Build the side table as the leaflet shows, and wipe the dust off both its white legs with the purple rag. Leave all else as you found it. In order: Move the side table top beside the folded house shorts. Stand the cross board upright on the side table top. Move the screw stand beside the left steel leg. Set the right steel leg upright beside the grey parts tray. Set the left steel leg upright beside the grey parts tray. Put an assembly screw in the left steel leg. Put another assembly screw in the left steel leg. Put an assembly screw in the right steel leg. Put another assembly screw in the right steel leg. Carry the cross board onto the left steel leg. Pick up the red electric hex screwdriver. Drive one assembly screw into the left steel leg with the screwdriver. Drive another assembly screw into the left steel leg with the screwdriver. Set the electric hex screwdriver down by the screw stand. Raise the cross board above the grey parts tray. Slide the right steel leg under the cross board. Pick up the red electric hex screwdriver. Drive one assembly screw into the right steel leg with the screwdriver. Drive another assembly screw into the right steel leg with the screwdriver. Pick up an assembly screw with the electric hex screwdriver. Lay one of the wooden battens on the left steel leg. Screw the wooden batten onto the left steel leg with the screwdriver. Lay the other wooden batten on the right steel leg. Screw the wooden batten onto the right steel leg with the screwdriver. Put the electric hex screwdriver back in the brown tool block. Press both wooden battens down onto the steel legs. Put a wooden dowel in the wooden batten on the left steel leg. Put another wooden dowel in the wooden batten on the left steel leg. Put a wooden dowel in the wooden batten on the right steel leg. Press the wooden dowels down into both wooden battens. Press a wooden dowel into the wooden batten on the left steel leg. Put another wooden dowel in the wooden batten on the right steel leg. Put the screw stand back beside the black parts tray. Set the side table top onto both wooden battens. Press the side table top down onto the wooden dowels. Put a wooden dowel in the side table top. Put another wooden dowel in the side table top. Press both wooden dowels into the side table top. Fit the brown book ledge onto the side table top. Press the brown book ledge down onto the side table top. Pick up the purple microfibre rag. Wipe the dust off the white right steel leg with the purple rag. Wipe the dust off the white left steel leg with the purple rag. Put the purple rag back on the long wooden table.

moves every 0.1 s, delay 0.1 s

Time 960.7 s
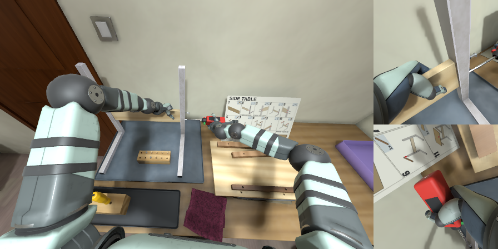C549 R540635383489495599500600505012t514523602i517549603m503545602r489552600e595587287 L483631380546589498495500400009t512478604i518456605m503457605r489456602e448540298 E506548

R494499497 L508498496
hold
hold
hold
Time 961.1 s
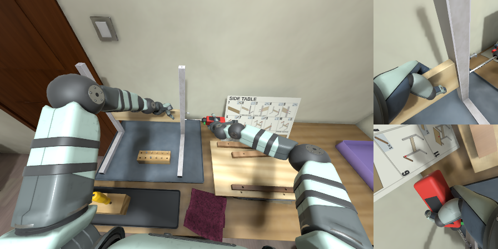C549 R539636383488495599499600505012t515523602i517549603m503545602r489552600e595587287 L483631380546589498495500400009t512478604i518456605m503457605r489456602e448540298 E506548

R502499498t505540479 Lt509451468r501505498
hold
hold
hold
